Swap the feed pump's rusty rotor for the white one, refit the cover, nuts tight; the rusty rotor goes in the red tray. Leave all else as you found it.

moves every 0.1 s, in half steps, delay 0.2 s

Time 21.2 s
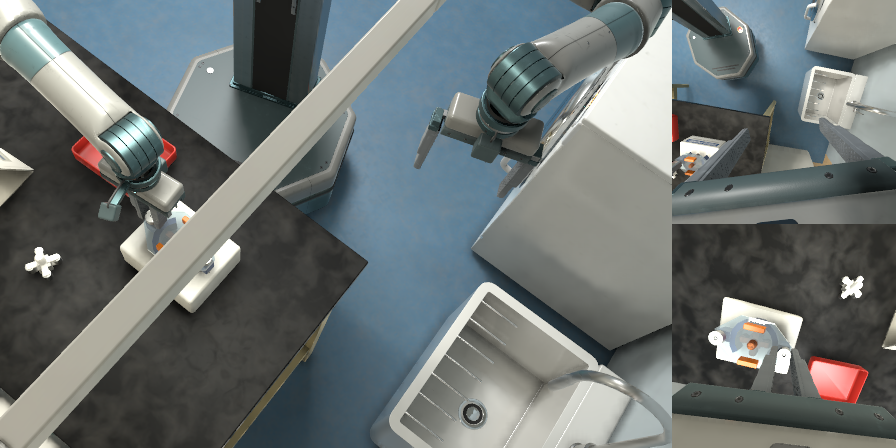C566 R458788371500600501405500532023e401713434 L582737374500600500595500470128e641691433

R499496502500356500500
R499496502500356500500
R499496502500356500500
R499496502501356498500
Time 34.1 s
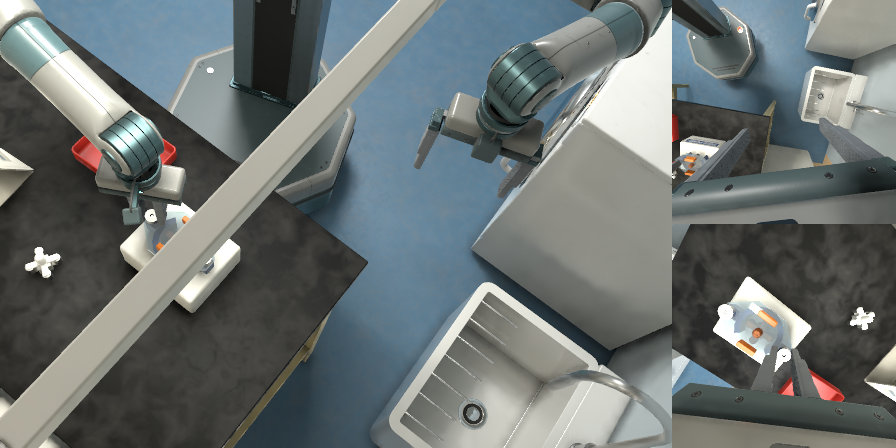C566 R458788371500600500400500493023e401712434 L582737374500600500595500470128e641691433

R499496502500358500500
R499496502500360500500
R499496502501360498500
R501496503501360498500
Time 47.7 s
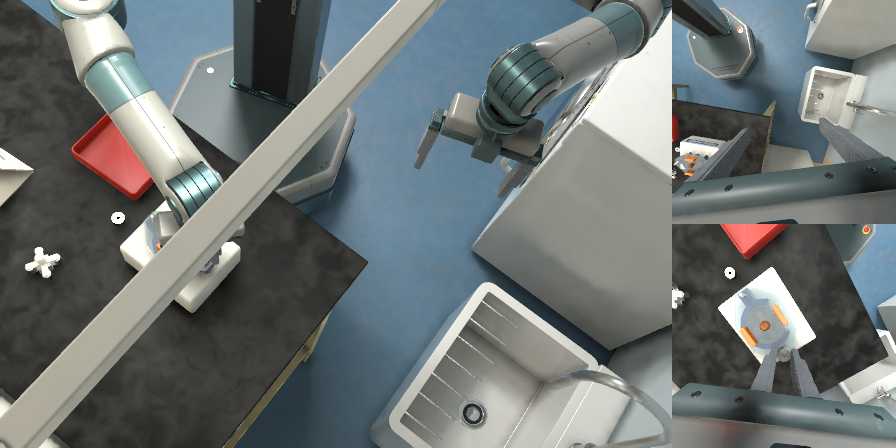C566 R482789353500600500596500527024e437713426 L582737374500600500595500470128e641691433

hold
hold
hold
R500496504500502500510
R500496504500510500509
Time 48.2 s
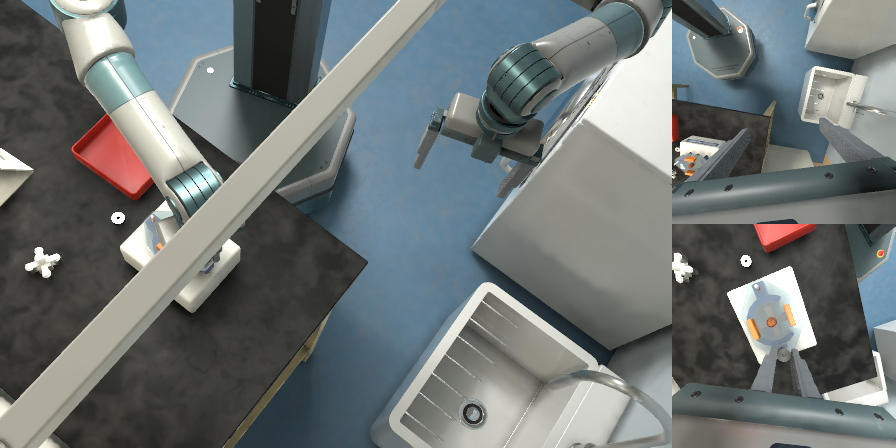C566 R482789353500600500591500541024e437713426 L582737374500600500595500470128e641691433

R500496504500548500500
R497498505500592500500
R496498505500626500500
R496498505500638500500
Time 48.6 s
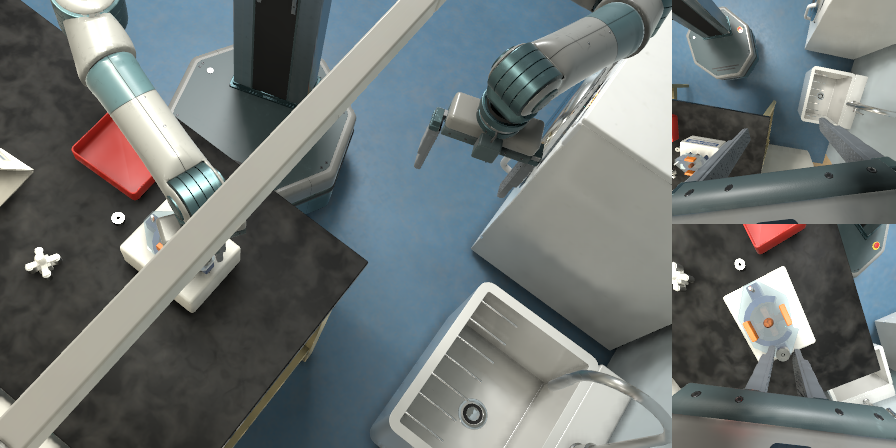C566 R482789353500600500596500528033e437713426 L583737374500600499595500470128e641691433

R496498503500642500500
R498498504500642500500
R500498504500644500500
R500498504498644499500
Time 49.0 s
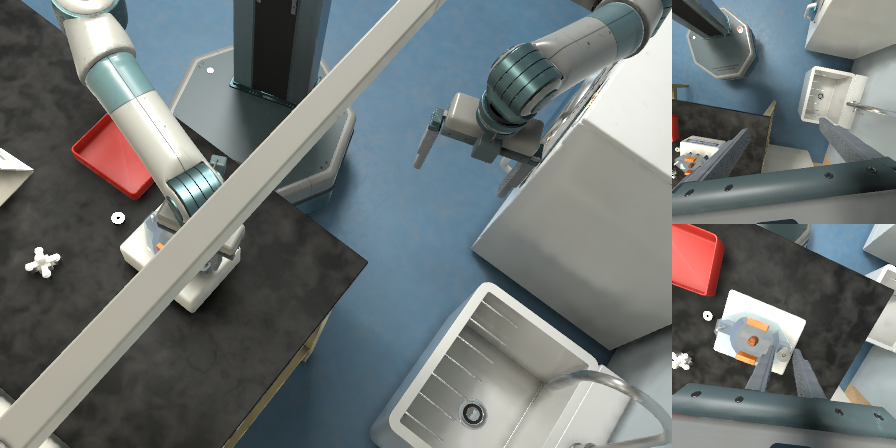C566 R482789353499600500582501443033e438713426 L582737374500600500595500470128e641691433

R498498504498644499500
R498498504498644499500
R498498504500644500500
R498498504500644500500
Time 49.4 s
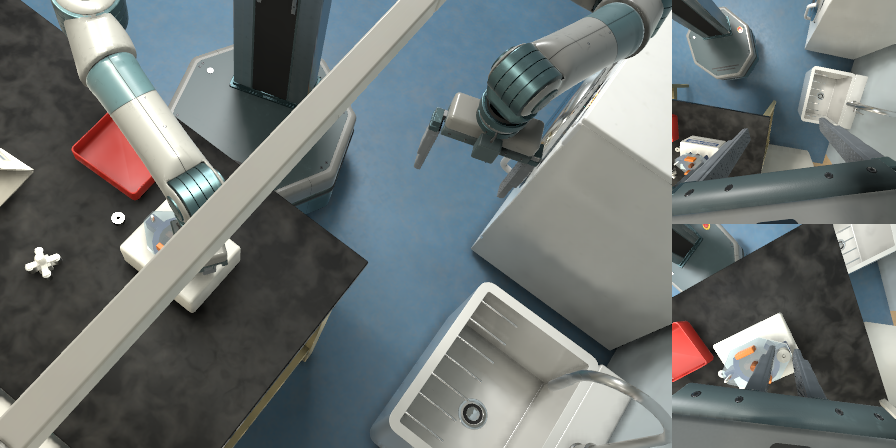C566 R482789353500600500523500403033e438713426 L582737374500600500595500470128e641691433

R500496504500644500500
R498496504500642500500
R498496504498642499500
R498498504498644499500
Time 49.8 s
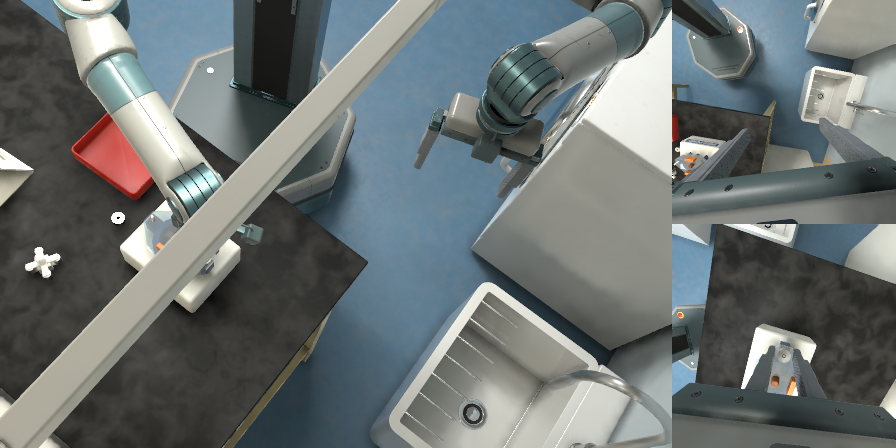C566 R482789353500600501435500424033e438713426 L583737374500600500595500470128e641691433

R498498504498644499500
R498498504500644500500
R498498504500644500500
R500498504500644500500
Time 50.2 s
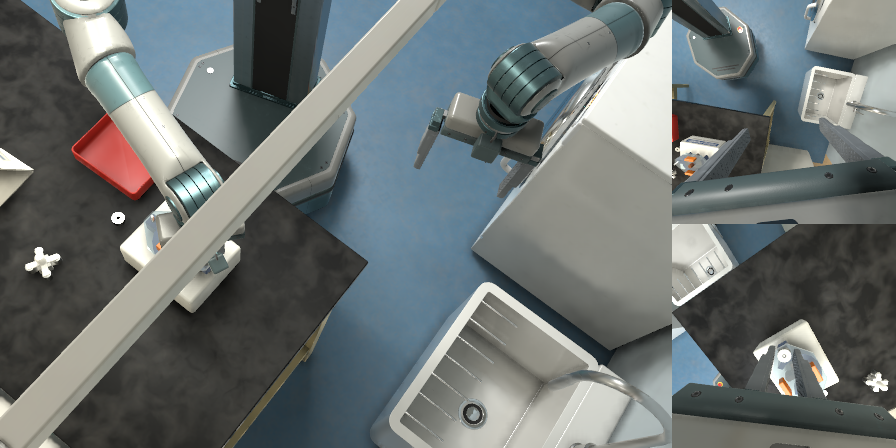C566 R482789353500600500400500496033e437713426 L582737374500600500595500470128e641691433

R500498504500644500500
R497496505500642500500
R497496505500642500500
R497496505500644500500
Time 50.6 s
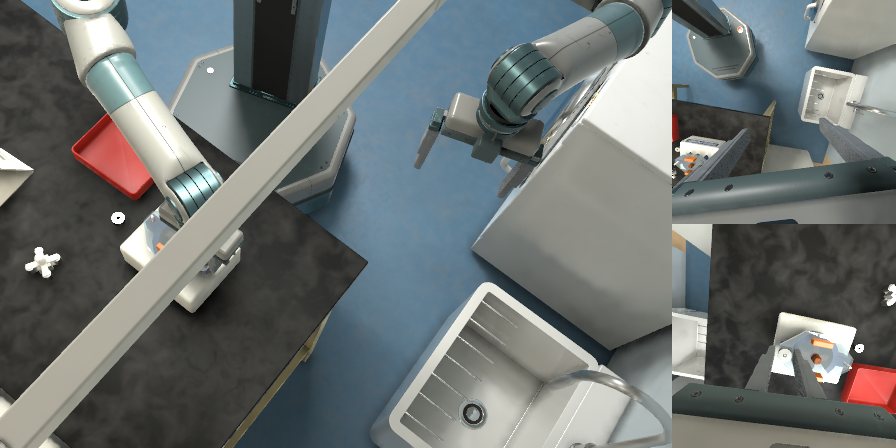C566 R482789353500600500430500571033e437713426 L582737374500600500595500470128e641691433

R498498504500644500500
R498498504500644500500e513512500
R498498504500644500500
R500498504500636500500
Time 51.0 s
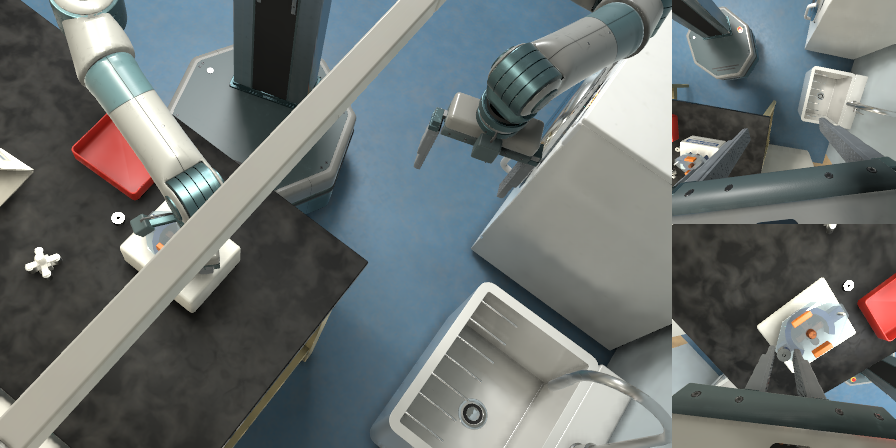C566 R482789353500600500495500600033e437713426 L582737374500600500595500470128e641691433

R498498504500598500500
R500498504500546500481
R498498504500474500500
R500498504500414500500
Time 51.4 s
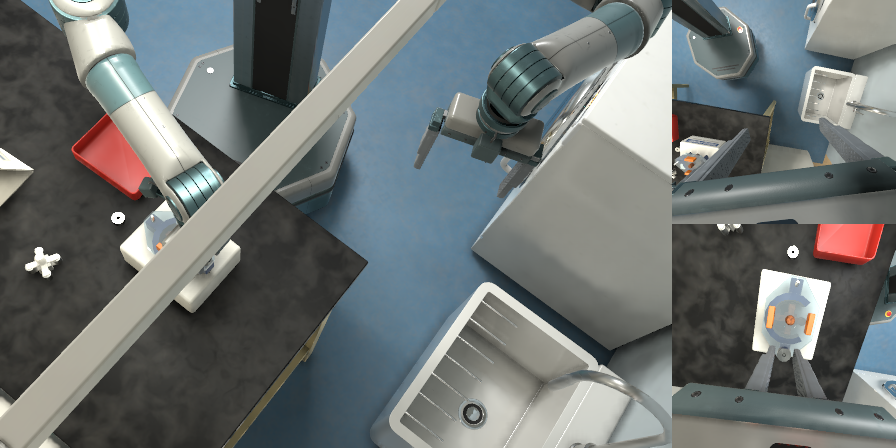C566 R482789353500600500561500580030e437714426 L582737374500600500595500470128e641691433

R498498504500376500500
R498498504500360500500
R498498504500358500500
R498498504500356500500
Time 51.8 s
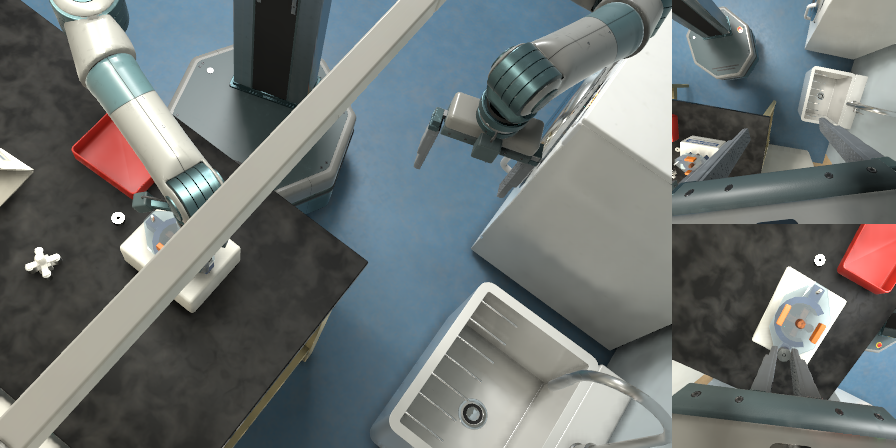C566 R482789353500600500519500598024e437714426 L582737374500600499595500470128e641691433

R498498504500356500500
R498498504500356500500
R498498504500356500500
R498498504500356500500
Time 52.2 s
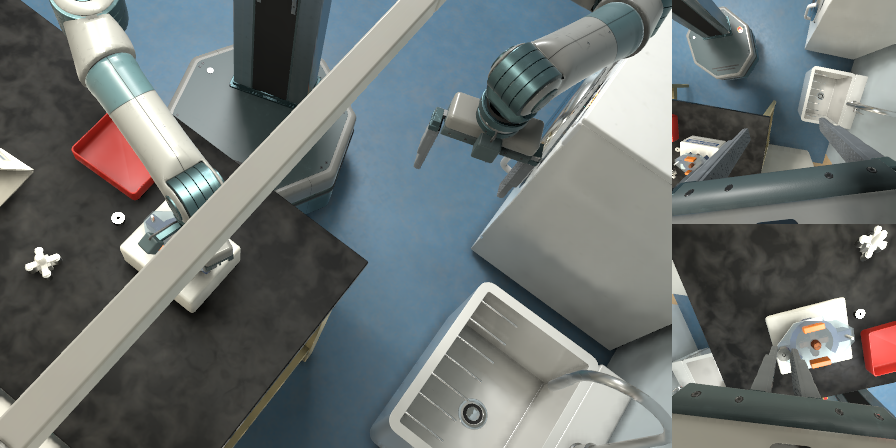C566 R482789353500600500433500574024e437714426 L582737374500600499595500470128e641691432

R499498502500356500500
R499498502500356500500
R499498502500356500500
R499498502500356500500
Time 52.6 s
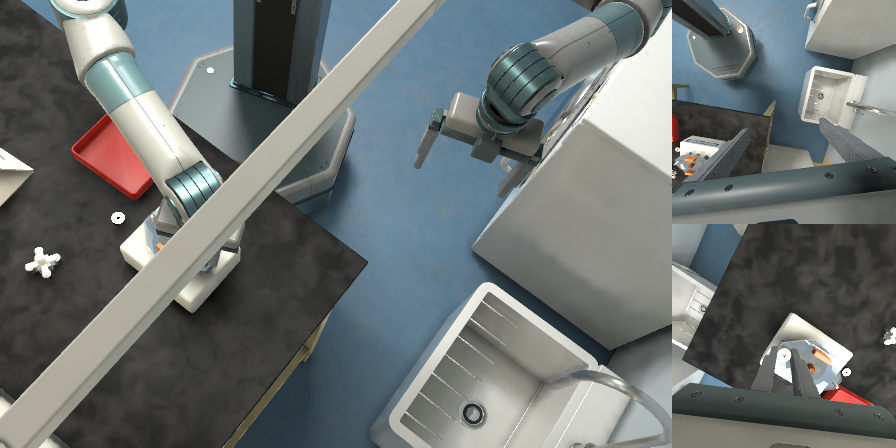C566 R482789353500600500401500510024e437713426 L582737374500600499595500470128e641691432

R501498503500356500500
R501498503500356500500
R501498503500356500500
R501498503500356500500
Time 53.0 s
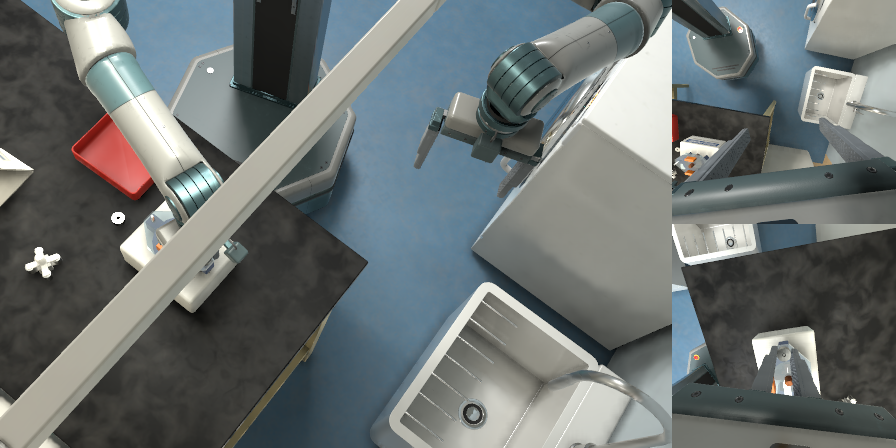C566 R482789353500600500433500426024e438713426 L582737374500600500595500470128e641691432

R501498503500356500500
R501496503500354500500
R501496503501354498500
R503496504501356498500
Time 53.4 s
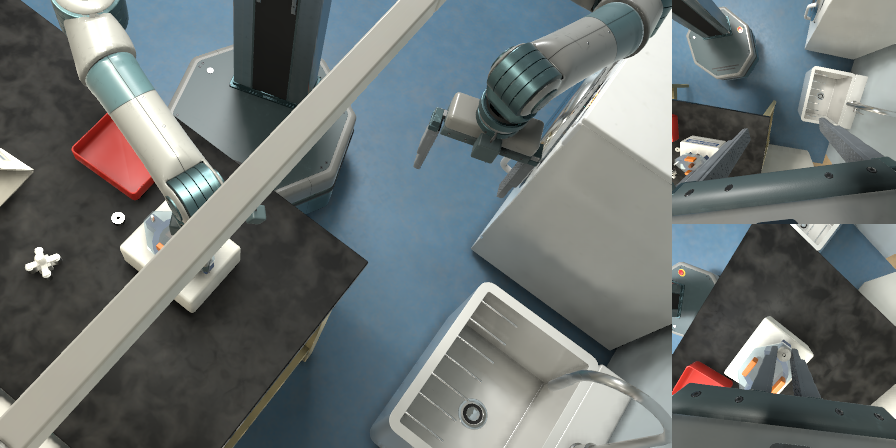C566 R482788353499600500509500400024e438713426 L582737374500600500595500470128e641691433

R502496505501356498500
R502496505500356500500
R502496505500356500500
R502496505500356500500
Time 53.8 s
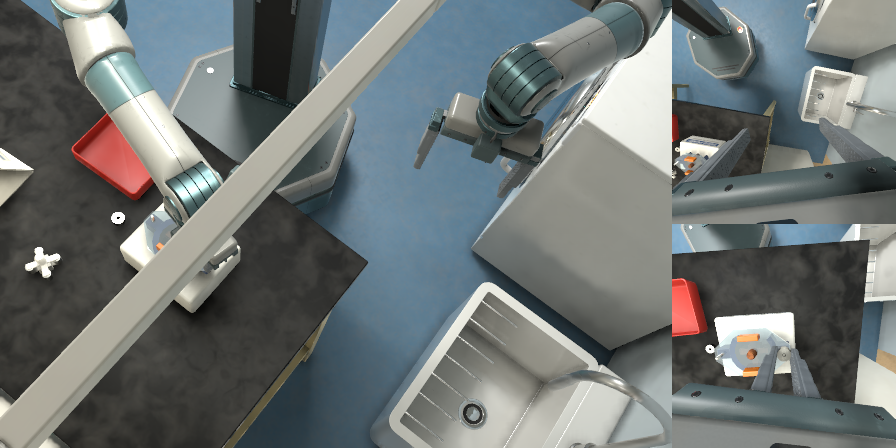C566 R482788353500600500580500440024e437713426 L582737374500600500595500470128e641691433

R502496505500356500500
R500496504500362500500
R500496504500402500500
R500496504500446500500
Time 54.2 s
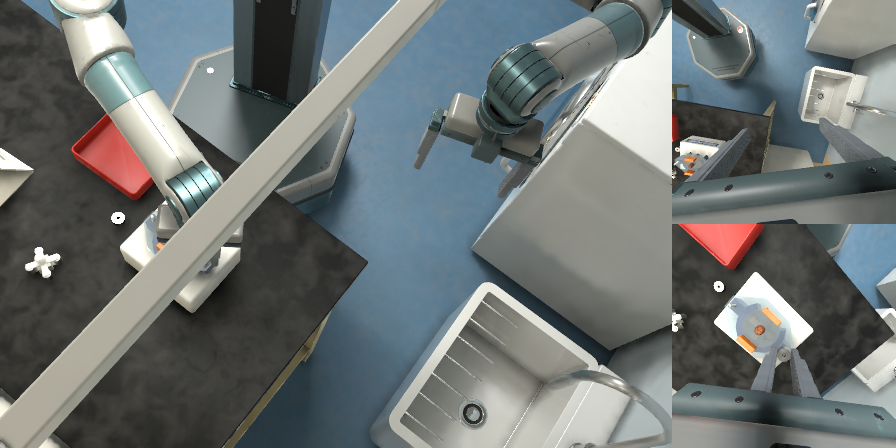C566 R482788353500600500598500518024e437712426 L582737374500600500595500470128e641691433

hold
hold
hold
hold
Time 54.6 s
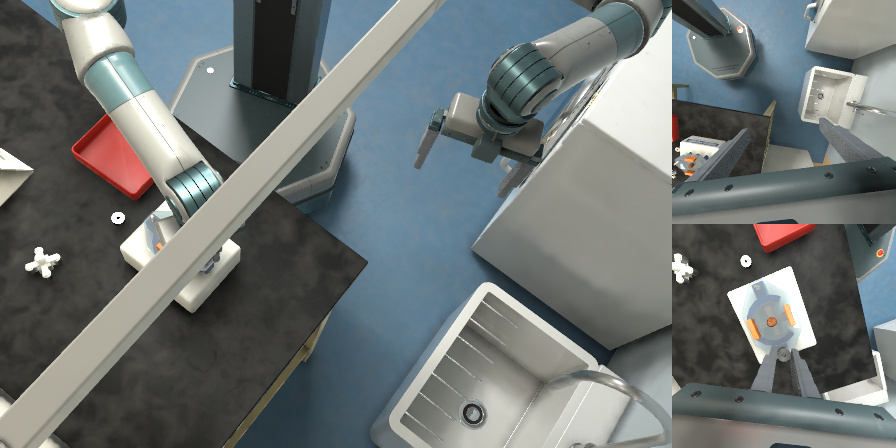C566 R482788353500600500591500541024e437712426 L582737374500600500595500470128e641691433

R500496504500502500510
R499496506500510500509
R499498506500548500500
R497498505500592500500
R496500503500624500500
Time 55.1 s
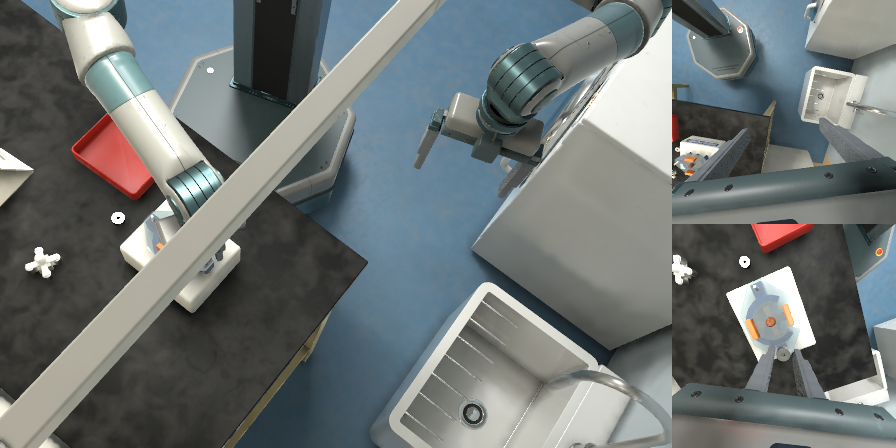C566 R482788353500600500594500534033e437712426 L583737374500600500595500470128e641691433

R496498503500638500500
R498498504500642500500
R498498504500644500500
R500498504500644500500
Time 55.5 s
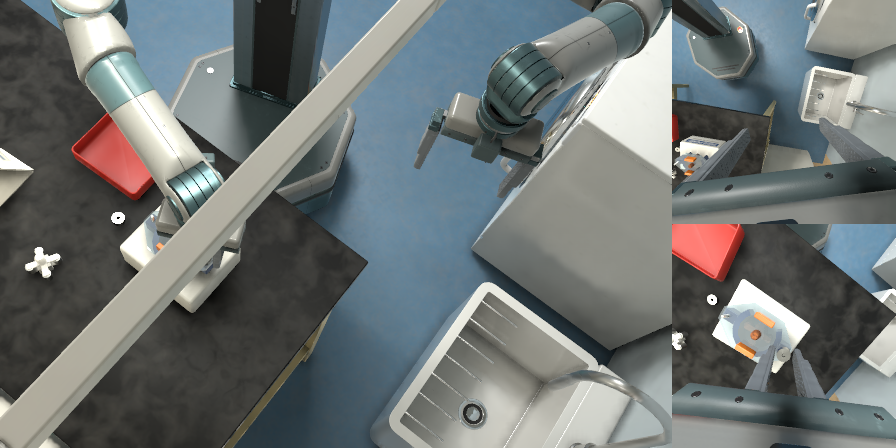C566 R482788353500600500592500461033e438712426 L582737374500600500595500470128e641691433

R498498504498644499500
R500498504498644499500
R498498504498644499500
R498498504500644500500
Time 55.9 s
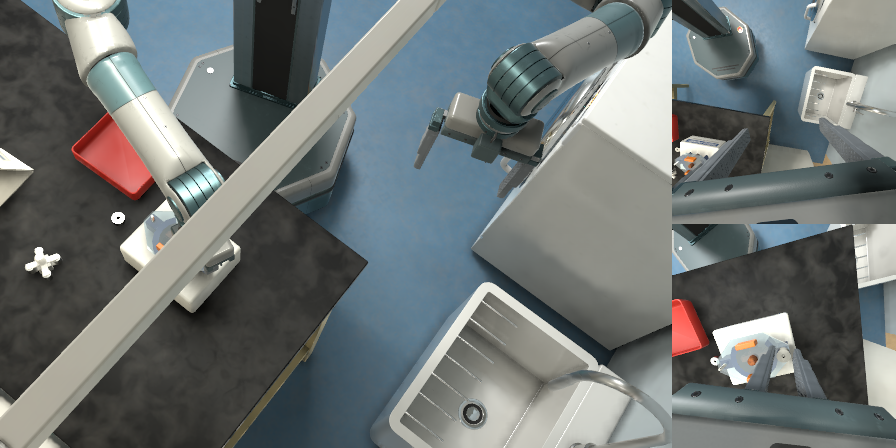C566 R482789353500600500533500406033e438712426 L583737374500600500595500470128e641691433

R498498504500644500500
R498498504500644500500
R498498504498642499500
R497498505498642499500
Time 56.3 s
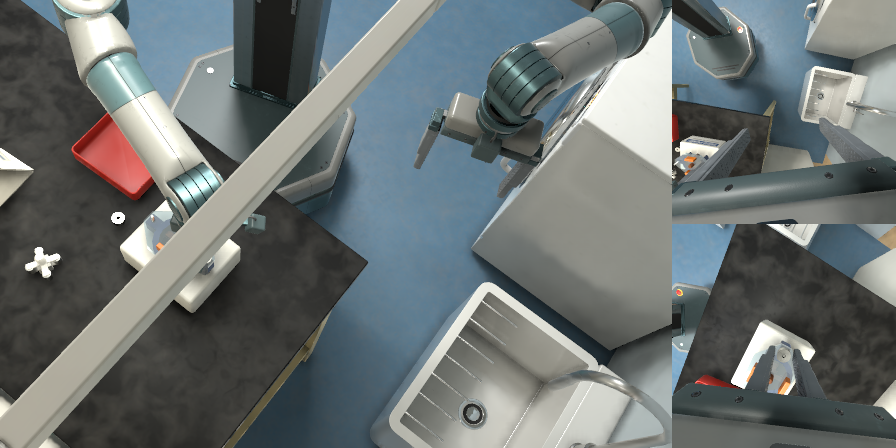C566 R482789353500600500452500412033e438713426 L582737374500600500595500470128e641691433

R497498505500642500500
R498496504500644500500
R500496504500644500500
R500498504500644500500
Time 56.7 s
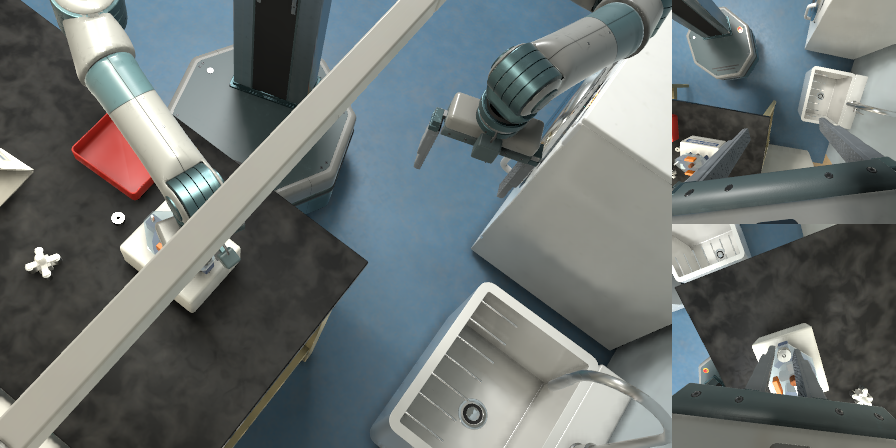C566 R482789353500600500403500475033e438713426 L582737374500600500595500470128e641691433

R500498504500644500500
R498498504500644500500
R498498504500644500500e511510501
R498498504500644500500
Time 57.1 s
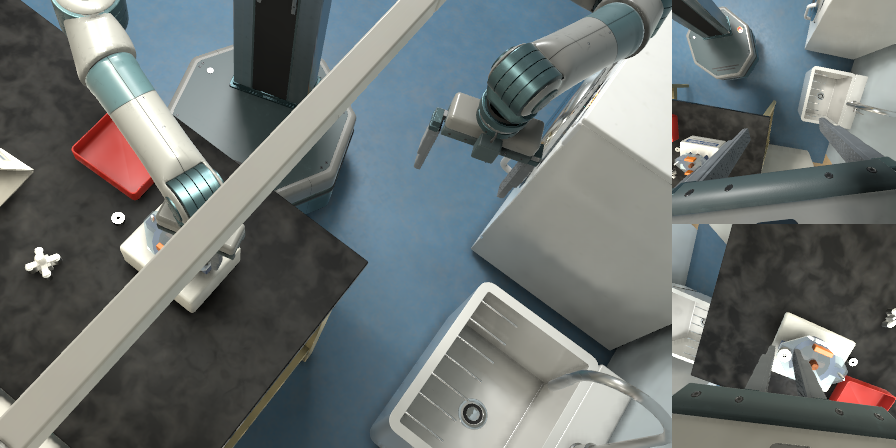C566 R482789353500600501411500546033e438713426 L583737374500600500595500470128e641691433

R498498504500644500500
R498498504500642500500
R498498504500642500500
R497498505500644500500
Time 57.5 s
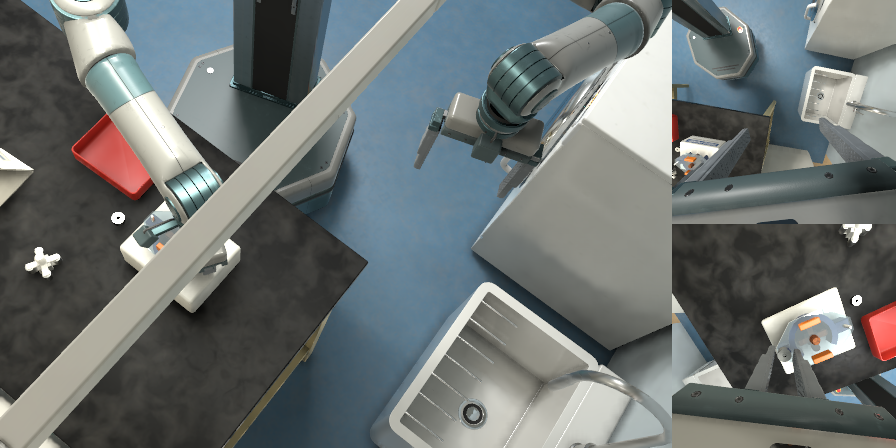C566 R482789353500600500475500597033e437714426 L582737374500600500595500470128e641691433

R498498504500636500500
R498498504500598500500
R498498504500548500481
R500498504500474500500
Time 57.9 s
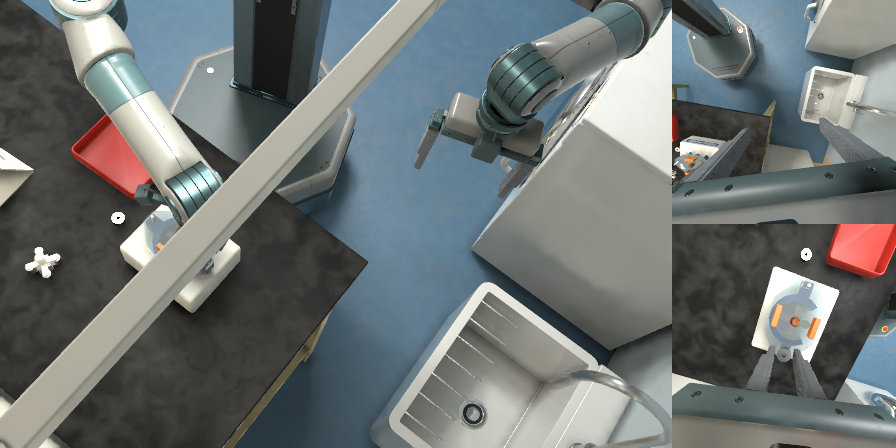C566 R482789353500600500557500582033e437714426 L582737374500600500595500470128e641691433

R500498504500414500500
R498498504500376500500
R498498504500360500500
R498496504500358500500
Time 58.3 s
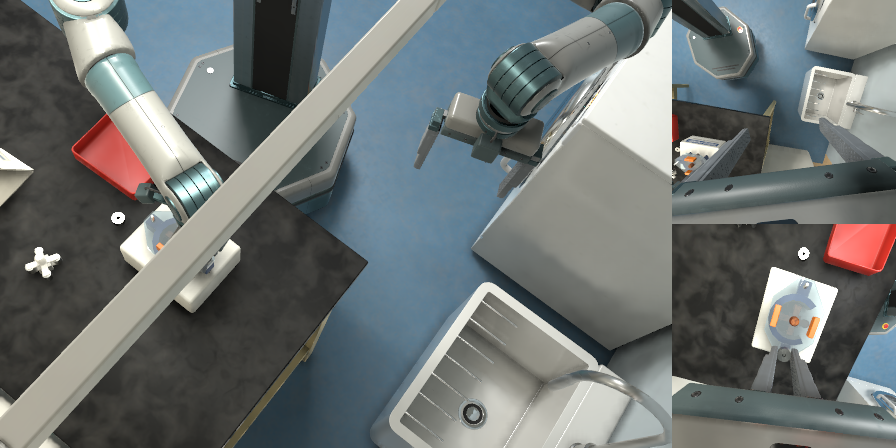C566 R482789353500600500529500596024e437714426 L582737374500600499595500470128e641691433

R498496504500356500500
R498496504500356500500
R498496504500356500500
R498496504500356500500
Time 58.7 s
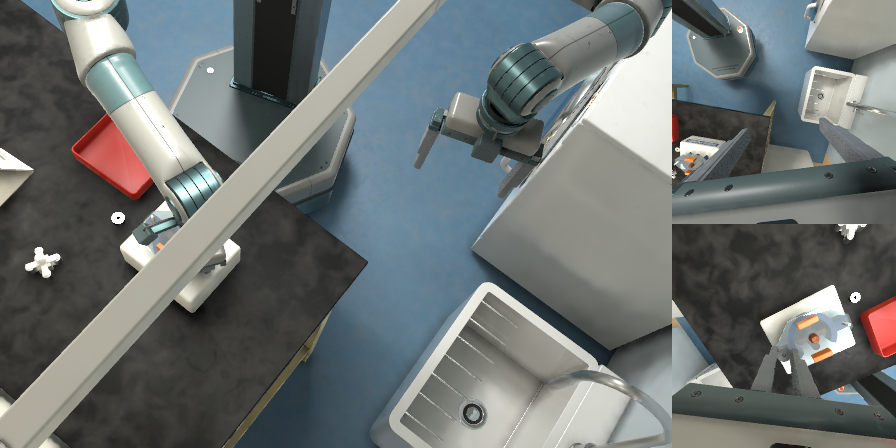C566 R482789353500600500449500586024e438713426 L582737374500600500595500470128e641691432

R498496504500356500500
R499496502500356500500
R499496502500356500500
R499496502498356499500
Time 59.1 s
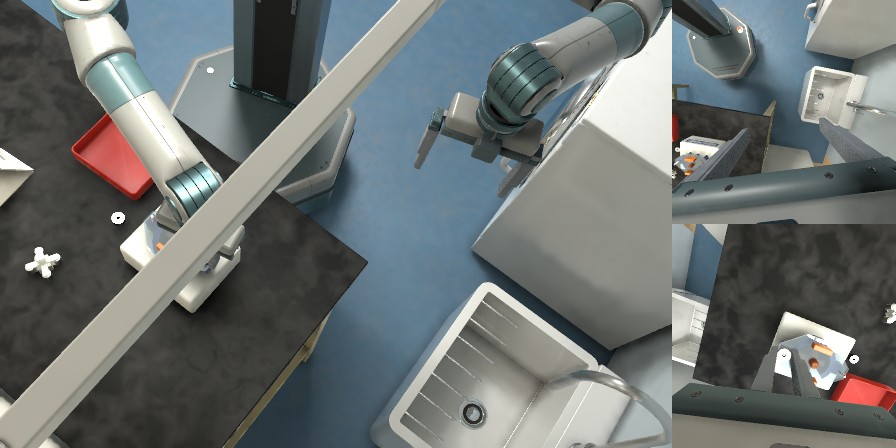C566 R482789353500600501405500531024e438713426 L582737374500600500595500470128e641691432

R499496502498356499500
R501496503498356499500
R501496503498356499500
R501496503500354500500
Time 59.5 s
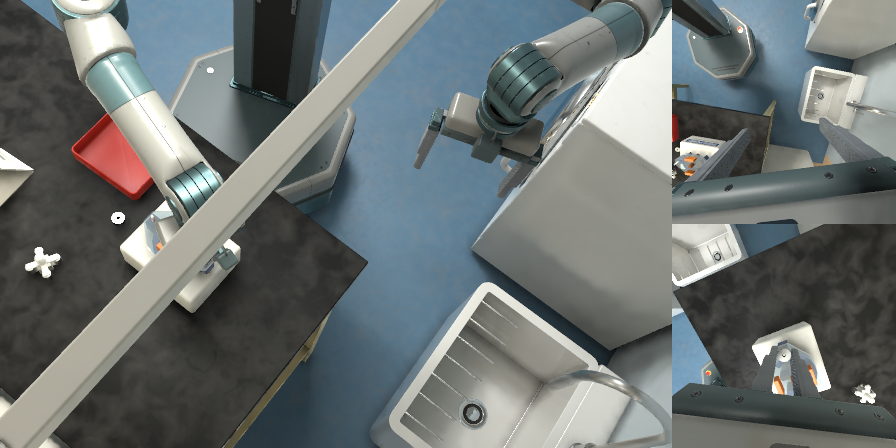C566 R482789353500600500413500450024e438713426 L582737374500600500595500470128e641691432

R501496503501354498500
R501496503501356498500
R501496503501356498500
R501496503501356498500
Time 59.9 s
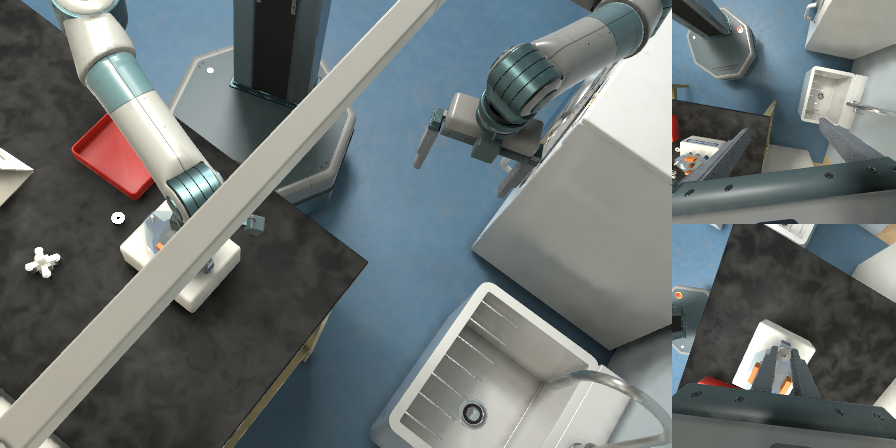C566 R482789353499600500479500402024e438713426 L582737374500600500595500470128e641691433

R503496504501356498500
R502496505500356500500
R502496505500356500500
R502496505500356500500
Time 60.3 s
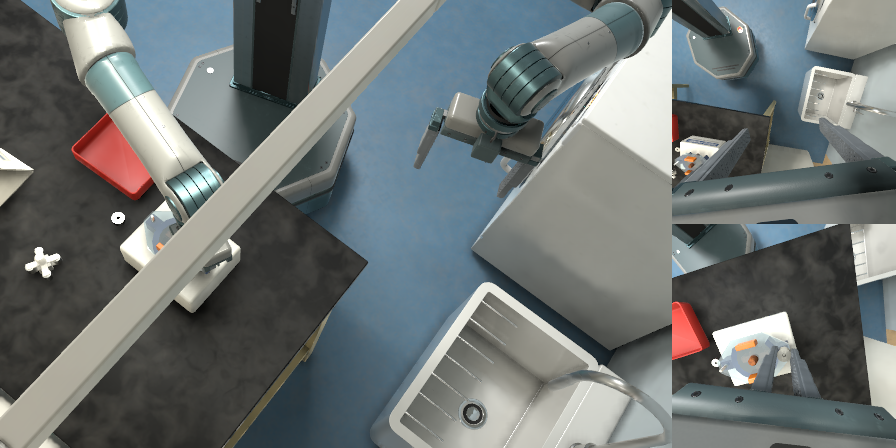C566 R482789353500600500558500418024e437713426 L582737374500600500595500470128e641691433

R502496505500356500500
R500496504500356500500
R500496504500362500500
R500496504500402500500
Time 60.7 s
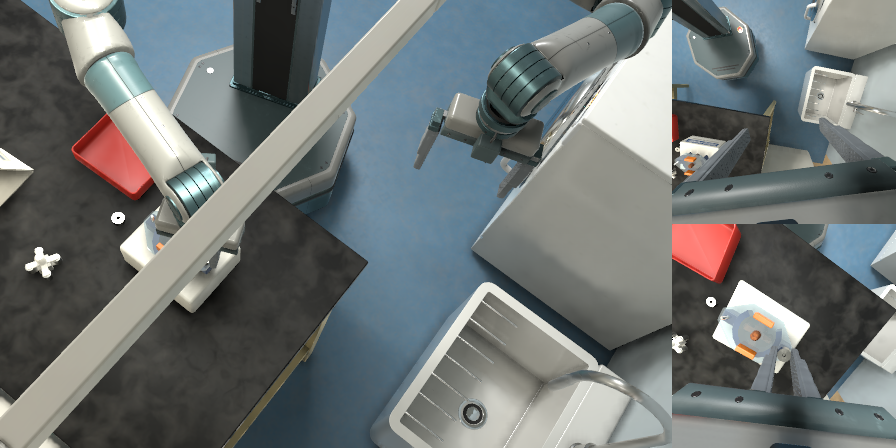C566 R482788353500600500600500498024e437712426 L582737374500600500595500470128e641691433

R500496504500446500500
hold
hold
hold
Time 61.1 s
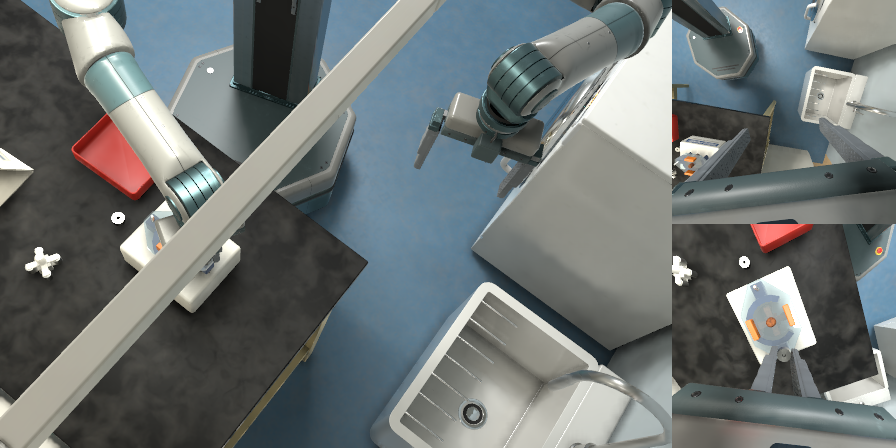C566 R482788353500600500592500540024e437712426 L582737374500600500595500470128e641691433

hold
R500496504500502500510
R499496506500510500509
R499496506500548500500
R497498505500592500500
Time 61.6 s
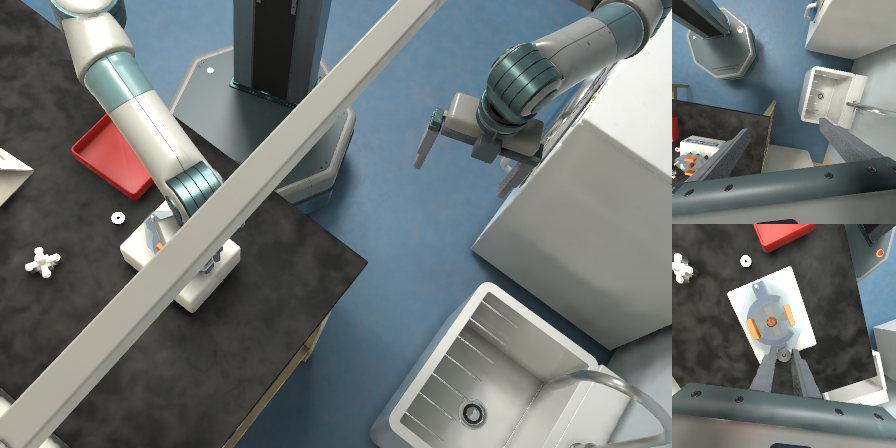C566 R482788353500600500592500539033e437712426 L582737374500600500595500470128e641691433

R496498503500624500500
R496498503500638500500
R498498504500642500500
R498498504500644500500
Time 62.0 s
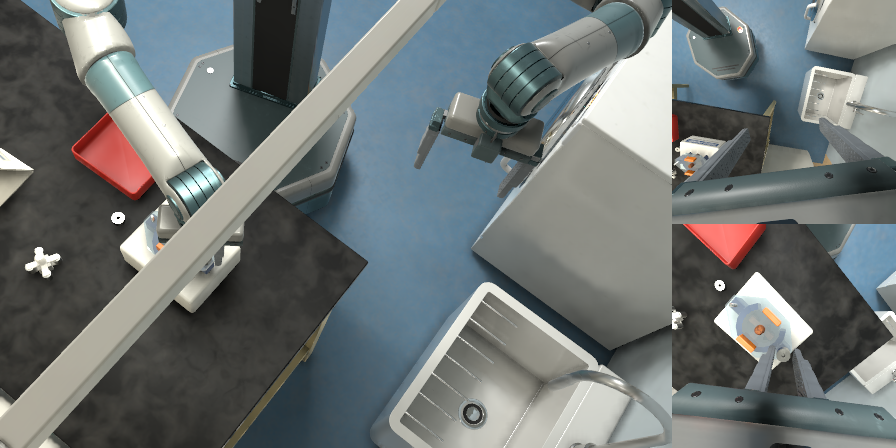C566 R482788353500600500600500491033e437712426 L582737374500600500595500470128e641691433

R500498504500644500500
R498498504498644499500
R500496504498644499500
R498496504498644499500
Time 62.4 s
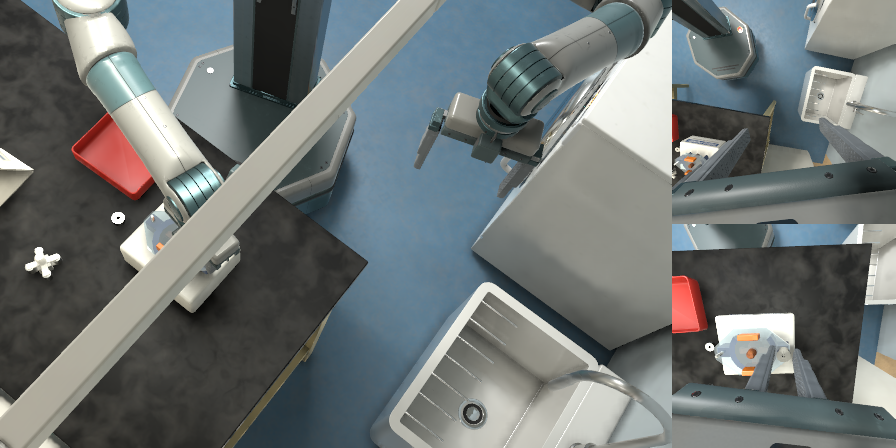C566 R482788353499600500552501414033e438712426 L582737374500600500595500470128e641691433

R498496504500644500500
R498498504500642500500
R500498504500642500500
R500498504498642499500
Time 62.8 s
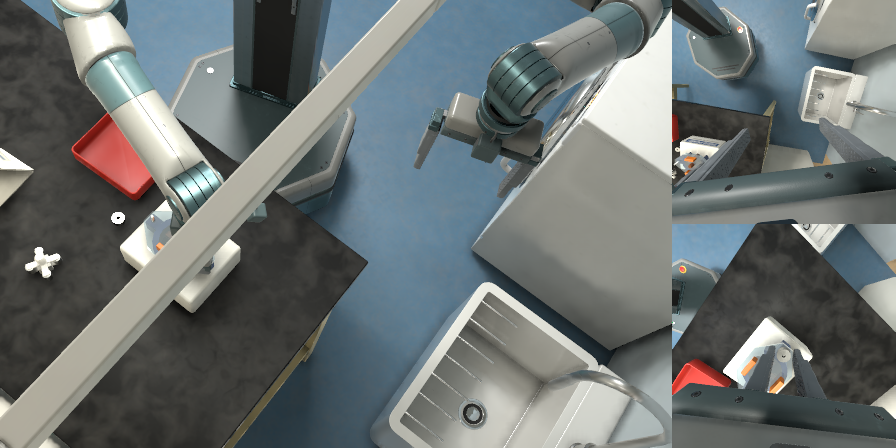C566 R482788353500600500481500402033e438712426 L582737374500600500595500470128e641691433

R497496505498644499500
R497496505498644499500
R498496504500644500500
R498498504500644500500
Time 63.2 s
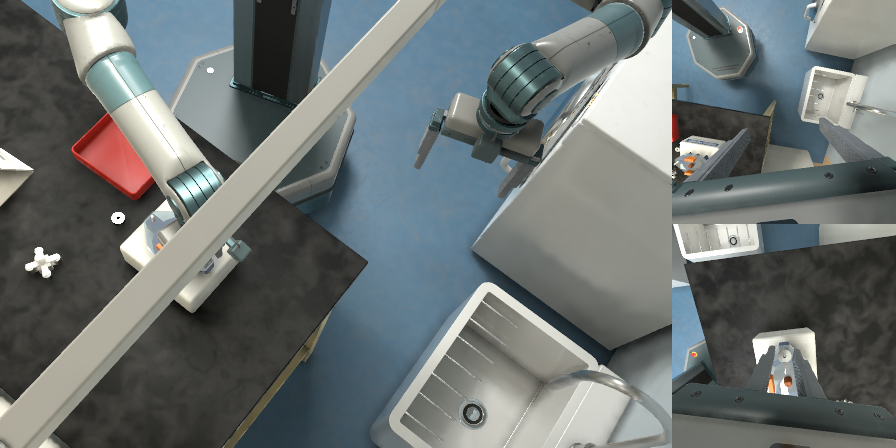C566 R482788353500600500415500447033e438712426 L583737374500600500595500470128e641691433

R498498504500644500500
R498498504500644500500e510514503
R498498504500644500500
R498498504500644500500
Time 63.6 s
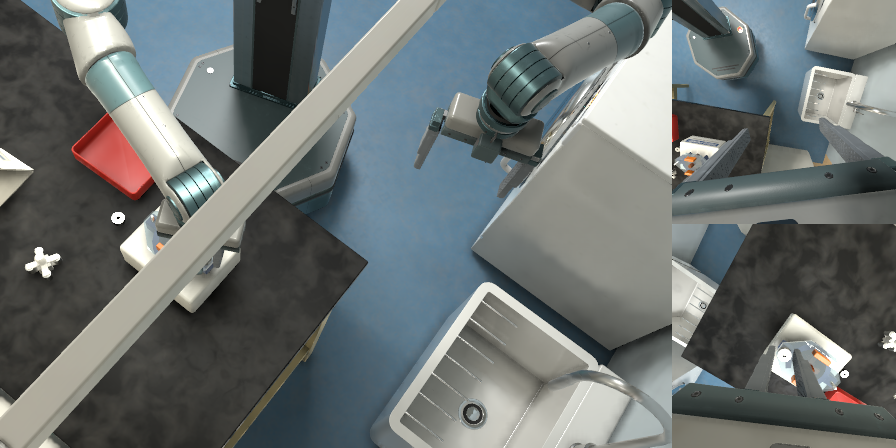C566 R482788353500600500407500537033e437712426 L583737374500600500595500470128e641691433

R498498504500644500500
R500496504500642500500
R500496504500642500500
R497496505500644500500
